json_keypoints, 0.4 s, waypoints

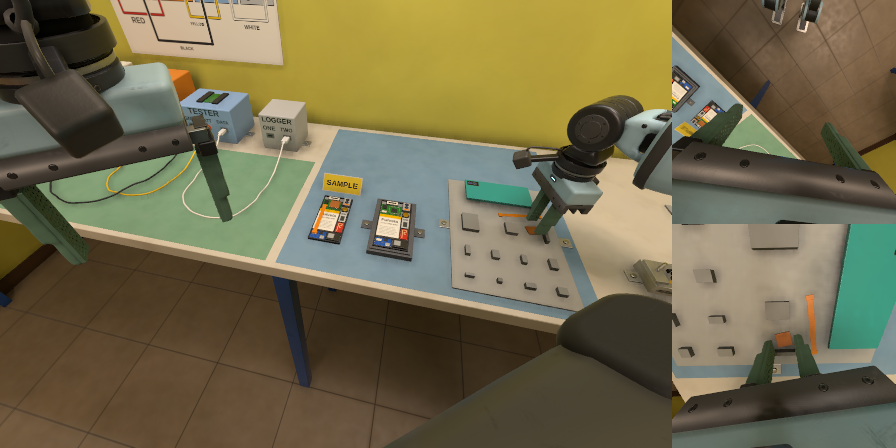R 413 -578 30, 1 0 -100, 90 -44 1, 28. L 431 33 263, 0 0 -100, 0 100 0, 110. Base. Camera 191 -34 454, 64 -30 -71, -42 -91 0
{"right": {"points": [412.2, -578.2, 150.2, 391.3, -567.8, 30.1, 434.6, -589.0, 30.4]}, "left": {"points": [431.0, 33.4, 383.0, 431.0, 98.3, 263.0, 431.1, -31.7, 263.1]}, "base": [0.0, 0.0, 0.000]}

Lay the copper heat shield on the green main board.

{"right": {"points": [412.3, -577.8, 136.5, 391.3, -567.6, 16.3, 434.7, -588.5, 16.6]}, "left": {"points": [431.0, 33.5, 383.0, 431.0, 98.4, 263.0, 431.1, -31.6, 263.0]}, "base": [-0.1, 0.1, 0.000]}
